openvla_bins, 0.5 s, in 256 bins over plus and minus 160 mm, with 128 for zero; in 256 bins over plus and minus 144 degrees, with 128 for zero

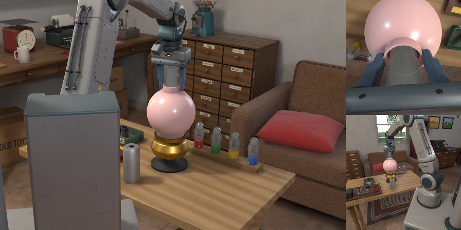R -4 -94 1374, 2 88 47, -93 -16 34, 56. Base. Camera 1460, 3 -93 -36

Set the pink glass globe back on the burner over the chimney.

128 134 130 128 128 128 117 128 128 128
